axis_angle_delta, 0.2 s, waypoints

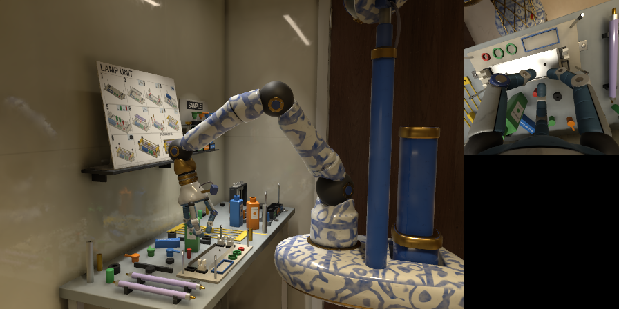R 427 167 107, -28 0 -96, 68 70 -20, 21, tips 0 -19 146, 16 9 147, -16 9 146. Base. Camera -36 1140 430, 35 -93 -8, -94 -35 0

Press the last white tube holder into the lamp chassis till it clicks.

position: 1.9 -5.4 2.6; rotation: -0.29 -0.39 -0.88 14.8; gripper: 2.3; thumb: 0.0 0.0 0.0; index: 0.0 0.0 0.0; middle: -0.1 0.1 0.0
base: 0.0 0.0 0.0
